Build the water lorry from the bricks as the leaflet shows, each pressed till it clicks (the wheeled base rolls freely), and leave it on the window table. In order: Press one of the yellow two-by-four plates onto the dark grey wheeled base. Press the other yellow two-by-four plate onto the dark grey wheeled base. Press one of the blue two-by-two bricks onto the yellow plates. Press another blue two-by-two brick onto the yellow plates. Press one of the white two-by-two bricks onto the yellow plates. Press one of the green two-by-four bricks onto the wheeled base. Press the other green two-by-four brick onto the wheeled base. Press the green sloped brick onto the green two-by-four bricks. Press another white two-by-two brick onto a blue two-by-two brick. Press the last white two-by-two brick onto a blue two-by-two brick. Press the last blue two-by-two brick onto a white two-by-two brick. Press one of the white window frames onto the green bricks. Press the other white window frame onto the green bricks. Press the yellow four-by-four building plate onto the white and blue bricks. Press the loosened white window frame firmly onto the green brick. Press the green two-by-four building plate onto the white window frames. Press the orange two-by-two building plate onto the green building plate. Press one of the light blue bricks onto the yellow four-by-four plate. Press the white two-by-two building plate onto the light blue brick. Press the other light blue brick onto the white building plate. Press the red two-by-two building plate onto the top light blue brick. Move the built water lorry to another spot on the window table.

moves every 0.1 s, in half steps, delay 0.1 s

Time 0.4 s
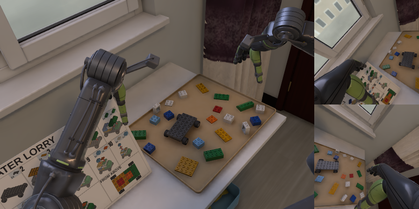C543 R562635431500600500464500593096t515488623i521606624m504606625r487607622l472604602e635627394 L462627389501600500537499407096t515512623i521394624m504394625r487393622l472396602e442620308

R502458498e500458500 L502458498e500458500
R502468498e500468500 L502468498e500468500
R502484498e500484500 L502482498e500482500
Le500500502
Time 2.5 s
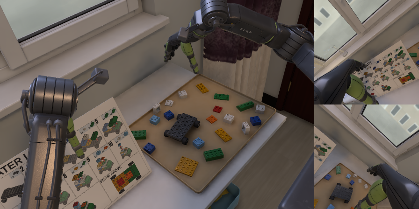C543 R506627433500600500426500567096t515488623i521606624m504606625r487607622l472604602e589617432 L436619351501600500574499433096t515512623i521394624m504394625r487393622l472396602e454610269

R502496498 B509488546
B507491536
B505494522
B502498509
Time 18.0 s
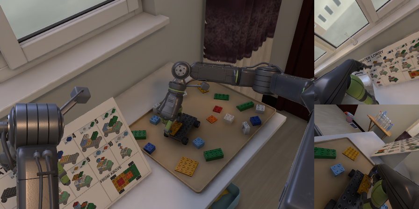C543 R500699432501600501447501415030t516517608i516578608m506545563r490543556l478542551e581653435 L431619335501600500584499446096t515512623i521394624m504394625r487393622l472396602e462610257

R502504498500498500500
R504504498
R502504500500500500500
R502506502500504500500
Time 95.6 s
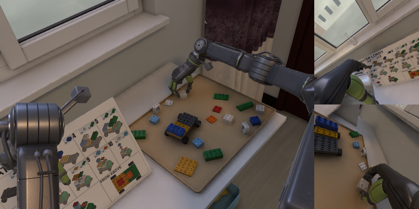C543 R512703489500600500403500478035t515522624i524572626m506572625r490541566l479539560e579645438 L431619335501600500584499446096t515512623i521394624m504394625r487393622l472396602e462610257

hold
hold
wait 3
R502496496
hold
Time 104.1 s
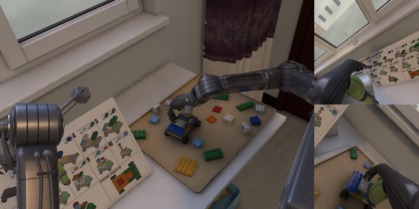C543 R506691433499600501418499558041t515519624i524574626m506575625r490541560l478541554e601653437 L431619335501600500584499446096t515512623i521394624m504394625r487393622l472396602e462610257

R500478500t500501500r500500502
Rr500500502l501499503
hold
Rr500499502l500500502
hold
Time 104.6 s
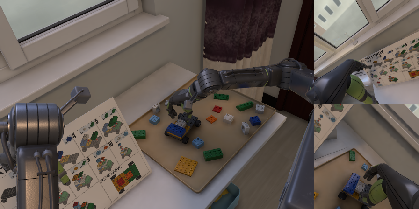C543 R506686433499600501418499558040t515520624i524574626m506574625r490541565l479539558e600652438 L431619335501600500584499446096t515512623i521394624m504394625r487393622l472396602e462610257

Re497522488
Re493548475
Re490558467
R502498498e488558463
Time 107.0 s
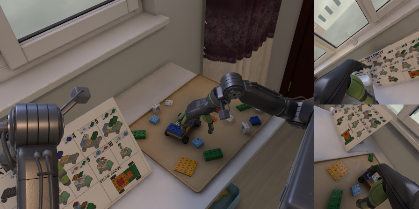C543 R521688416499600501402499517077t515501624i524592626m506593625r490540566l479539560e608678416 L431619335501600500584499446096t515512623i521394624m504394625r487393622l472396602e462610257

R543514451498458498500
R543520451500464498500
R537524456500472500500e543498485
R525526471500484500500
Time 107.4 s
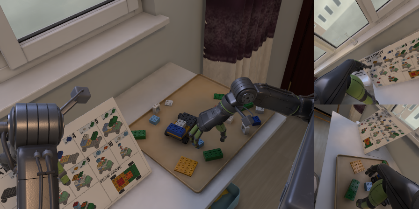C543 R530692405500600500401500488077t515501624i524592626m506593625r490540566l479539560e620675416 L431619335501600500584499446096t515512623i521394624m504394625r487393622l472396602e462610257

R513524487498494500500
hold
R502502500500500500500
hold
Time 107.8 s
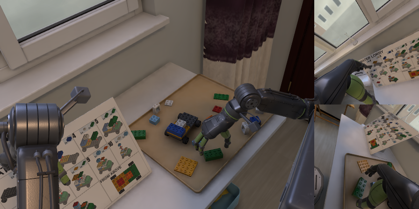C543 R532696403500600500402500482077t515501624i524592626m506593625r490540566l479539560e625676413 L431619335501600500584499446096t515512623i521394624m504394625r487393622l472396602e462610258

hold
R502506498
R502514498
R502524498
R500530500
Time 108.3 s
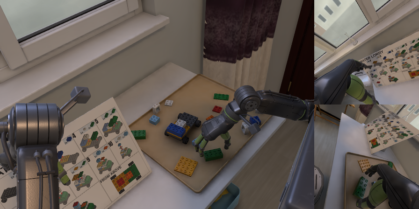C543 R532699403500600500402500483077t515501624i524592626m506593625r490540566l479539560e626676413 L431619335501600500584499446096t515512623i521394624m504394625r487393622l472396602e462610258

R502526500
R502516498
hold
hold
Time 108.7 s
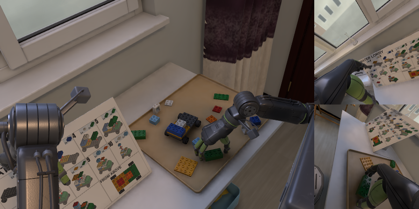C543 R532704402500600500402500482077t515501624i524592626m506593625r490540566l479539560e627677410 L431619335501600500584499446096t515512623i521394624m504394625r487393622l472396602e462610258

hold
Rt500506500i500496500m500495500
hold
Rt500506500m500495500
Rt500506500i500496500m500495500
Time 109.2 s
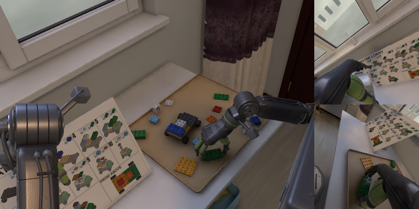C543 R532704402500600500402500483068t515505624i524589626m506589625r490540566l479539560e627677410 L431619335501600500584499446096t515512623i521394624m504394625r487393622l472396602e462610258

Rt500505500i500496500m500495500
Rt500505500i500496500m500495500
Rt500500501i500496500m501500500
Ri500501500
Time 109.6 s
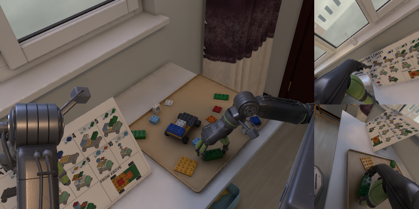C543 R532704402500600500402500483061t515509624i524585626m506585625r490540566l479539560e627677410 L431619335501600500584499446096t515512623i521394624m504394625r487393622l472396602e462610258

Rt501515499i500495500m500493499r500500499l500501499
Rt502530495i499488499m499486497r500500497l501500497
Rt503539491i499481498m499481496
Rt502536491i499480497m499480495r500500497l501501497
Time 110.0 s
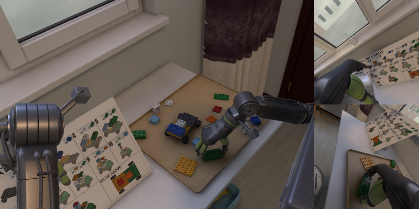C543 R532704402500600500402500483058t516512625i524585626m506585625r490540564l479539558e627677410 L431619335501600500584499446096t515512623i521394624m504394625r487393622l472396602e462610258

Rt502537490i499479497m500479495r500500497l501500497
R502498500
R502494500r500500497l500500498
R502488500
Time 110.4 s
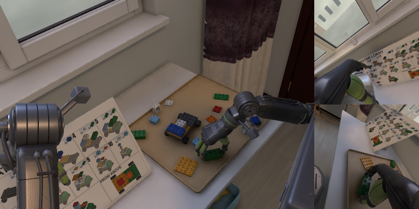C543 R532704403500600500402500483057t515512624i524584625m507584625r490540561l479539555e627677410 L431619335501600500584499446096t515512623i521394624m504394625r487393622l472396602e462610258

R500480502r500501497l500500498
R497474508500502500500
R491468525500508500500r500501498l500501498
R483464546500520500500
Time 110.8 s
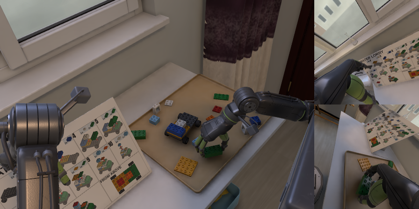C543 R531699404500600500401500484057t515512624i524584625m507584625r491541558l479539553e626676412 L431619335501600500584499446096t515512623i521394624m504394625r487393622l472396602e462610258

R477462561500530500500r499501498
R475466565500538500500e461506510
R475470565500542500500r499501499l500501499
R475474563500542500500
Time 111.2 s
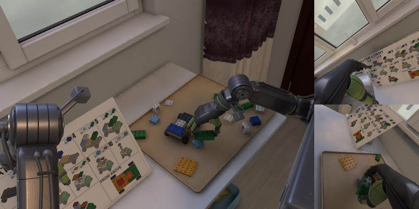C543 R526692418500600499400500508057t515512624i524584625m507584625r490542556l479541552e619676416 L431619335501600500584499446096t515512623i521394624m504394625r487393622l472396602e462610258

R475476563502542500500
R475478565502542500500
R475482567502540500500
R474490571502538500500
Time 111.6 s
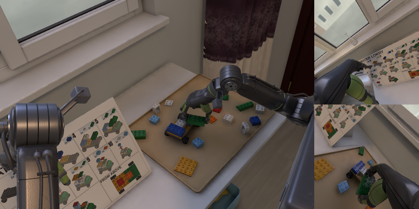C543 R520687432500600500408500540057t515512624i524584625m507584625r490542556l478541551e609677418 L431619335501600500584499446096t515512623i521394624m504394625r487393622l472396602e462610257

R475506565502530500500
R481526548500518500500
R489534529500508502500
R497528510502504502500
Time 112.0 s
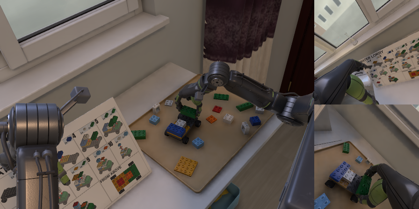C543 R515690445500600499418501557057t515512624i524584625m507584625r490542556l478541551e602676420 L431619335501600500584499446096t515512623i521394624m504394625r487393622l472396602e462610257

R502516500
hold
hold
hold
R502500496500500502500
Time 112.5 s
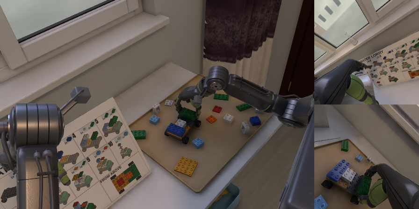C543 R515694446500600500418500558057t515512624i524584625m507584625r490542556l478541551e603678418 L431619335501600500584499446096t515512623i521394624m504394625r487393622l472396602e462610257

hold
R502500498500500502500
R502502502
R502504502
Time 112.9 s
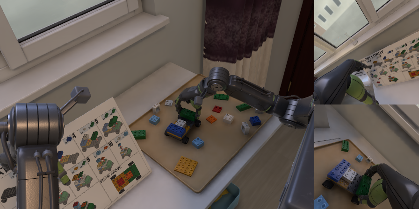C543 R515694445499600500418499558057t515512624i524584625m507584625r490542556l478541551e603678418 L431619335501600500584499446096t515512623i521394624m504394625r487393622l472396602e462610257

R502504502
R502502500500496500500
Rt504538491i498481498r500501500
R502502498498502500500
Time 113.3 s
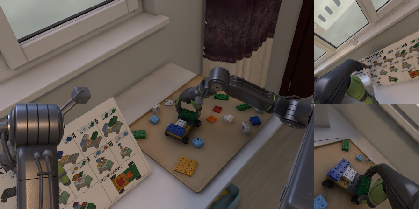C543 R515695446499600500417499556057t515512624i524584625m507584625r490542556l478541551e604678418 L431619335501600500584499446096t515512623i521394624m504394625r487393622l472396602e462610257

R500502500498506500500
R500512500
R500524500498500496500
R502532500495498494500
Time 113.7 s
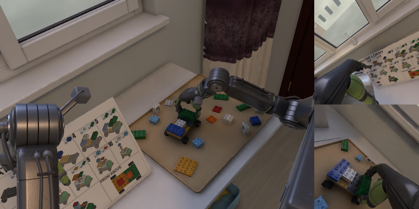C543 R515695446498600500419499558057t515511624i524583625m507583625r490543556l478541551e604678417 L431618334501600500584500446096t515512623i521394624m504394625r487393622l472396602e462610257

R502540500495498492500
R502538500496500498500
R506536499496500504500
R506534497502500500500t503540490m499483497
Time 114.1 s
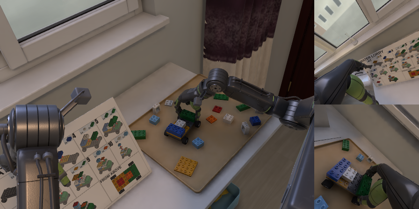C543 R514697446498600498418499557057t515510624i524582625m507582624r490543556l478541551e603678417 L431618334501600501584500446096t515512623i521394624m504394625r487393622l472396602e462610258

R504530498507500491500
R504514498501500494500
R506500499496500498500
R506498499
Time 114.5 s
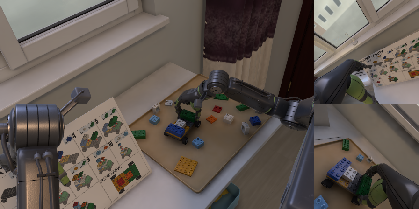C543 R514696446498600501418498557057t516510624i524583625m507583624r490543556l478541551e604679417 L431619334501600500584500446096t515512623i521394624m504394625r487393622l472396602e462610258

hold
hold
hold
hold
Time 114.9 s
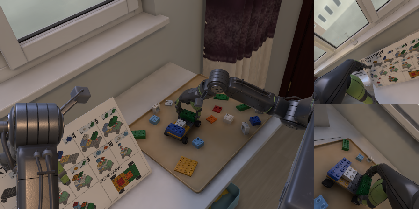C543 R515696446498600501418498557057t516511624i524583625m506583624r490543556l478541551e604678417 L431619335501600500584499446096t515512623i521394624m504394625r487393622l472396602e462610257

R502498500t501530495i499486499m500486498
R502498500498500500500t500510500i500495500m500495500
Rt500499500i500501500m500501500
Rt500497500i500503500m500503500
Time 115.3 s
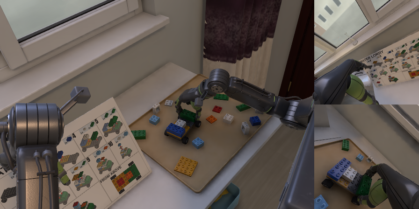C543 R515696446498600500418498557059t516509625i524583626m507583625r490543556l478541551e604678417 L431619335501600500584499446096t515512623i521394624m504394625r487393622l472396602e462610257

Rt500496499i500505500m500505500
Rt500491499i500509500m500509500r500499502l500500503
Rt500494500i500506500m500507501r500498506l500499503
Rt500497501i500501500m500501501r500499504l501498506
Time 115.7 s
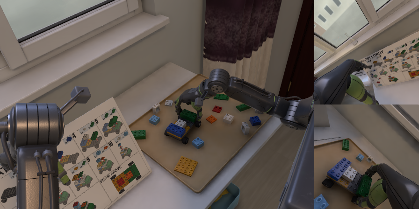C543 R515696446498600500418499557073t516503624i524591626m507591625r490542557l478541552e604678417 L431619335501600500584499446096t515512623i521394624m504394625r487393622l472396602e462610257

Rt500502501r500499503l500499504
Rr500500502l500500503
R502496500l500500502
Rr500500502
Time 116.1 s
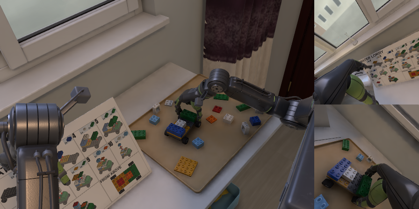C543 R515696446498600500418499557072t515503625i524590626m507590626r490541562l478540557e604678417 L431619335501600500584499446096t515512623i521394624m504394625r487393622l472396602e462610257

R502494500r500500502
R500486498r500500502l501500501
R500474498r500500502
R502468500
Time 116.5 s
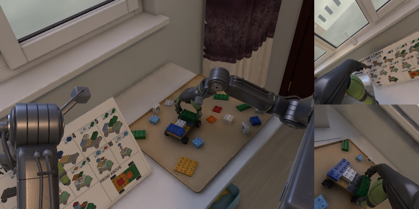C543 R515694446498600500418499557071t516503625i524590626m507590626r490541564l478540559e604678417 L431619335501600500584499446096t515512623i521394624m504394625r487393622l472396602e462610257

R502470500l500499501
R502482500r500499501
hold
hold
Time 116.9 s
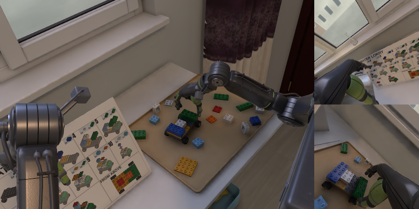C543 R515690446498600500418499557071t516503625i524590626m507590626r490540566l478539560e602677419 L431619335501600500584499446096t515512623i521394624m504394625r487393622l472396602e462610257

R500498498
hold
Rt499499500i499502500m499495499
Rt499494500i496508500m498477490
Rt500488499i494513499m499462473
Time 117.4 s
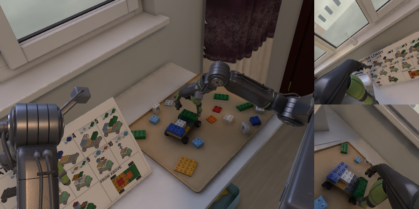C543 R515690446498600500418499557071t515503625i524590626m506589625r490540566l478539560e602677419 L431619335501600500584499446096t515512623i521394624m504394625r487393622l472396602e462610257

Rt500486498i493512498m500461459
Ri497508498m499476462
Ri496505498m500490478
Ri498502499
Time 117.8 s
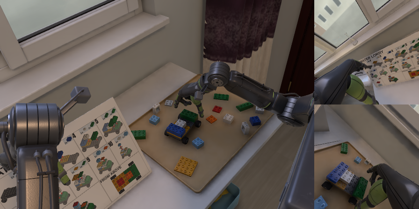C543 R515690446498600500418499557070t515490623i517604624m505545586r490540566l478539560e602677419 L431619335501600500584499446096t515512623i521394624m504394625r487393622l472396602e462610257

Rm501500495
Ri499500500
hold
hold
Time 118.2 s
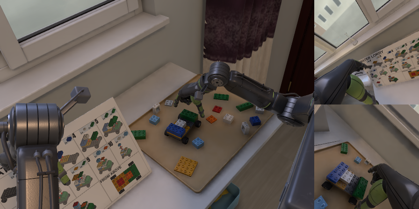C543 R515690446498600500418499557072t515488623i515606623m506544576r490540566l478539560e602677419 L431619335501600500584499446096t515512623i521394624m504394625r487393622l472396602e462610257

Rm500500499
R500496498t500510502i500490502
R487492495500498500500t500516500i500483500
R471490491500494500500t500516498i500484498
R446494486500486500500t500512493i500488491
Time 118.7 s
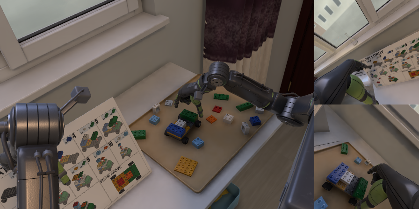C543 R514689445498600500418499557059t515496624i515596625m506544574r490540566l478539560e601676420 L431619335501600500584499446096t515512623i521394624m504394625r487393622l472396602e462610257

R425498480500478500500t501511487
R415500477502472500500t500506492i500496492
R415502477502468500500t500505491i500496492
R415502477500466500500t499503498i500496497
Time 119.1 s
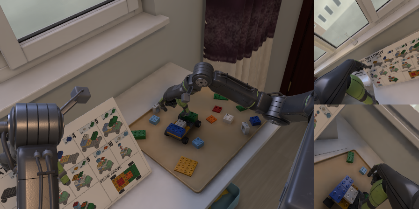C543 R498689442499600500410499543037t516512613i515584616m506544574r490540566l478539560e588675420 L431619335501600500584499446096t515512623i521394624m504394625r487393622l472396602e462610257

R415504477500466500500t500509497i501491498m500500497r500501498l501501498
R415506477500466502500t500500498i500500498m500499500r500501500l501500500
R417512477500468502500t500498498m500500501r500500501
R419522479502474500500l500500501
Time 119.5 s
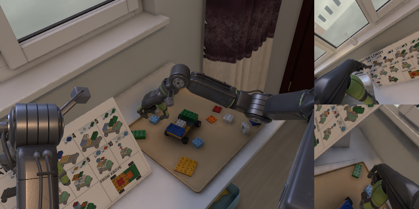C543 R479690437500600499402500519027t515518610i516576612m506544573r490541565l479539559e572670420 L431619335501600500584499446096t515512623i521394624m504394625r487393622l472396602e462610257

R427532480502478502500t500498500
R456534487500488502500
R483534494
R498520498500500502500
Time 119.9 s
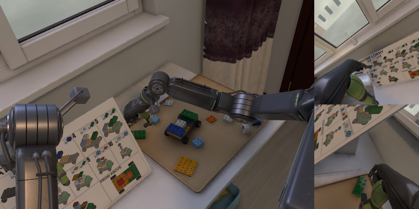C543 R464697433501600500400501502033t515514609i515580610m506544575r490540566l479539560e559665416 L431619335501600500584499446096t515512623i521394624m504394625r487393622l472396602e462610257

hold
hold
hold
R502498502
hold
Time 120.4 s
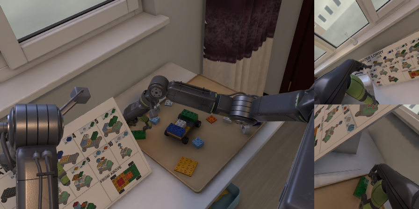C543 R463700433500600500400500502033t515514609i515580610m506544575r490540566l479539560e559666415 L431619335501600500584499446096t515512623i521394624m504394625r487393622l472396602e462610257

R502504500
R504514500
R504520500
R502520500500502500500
R502514500
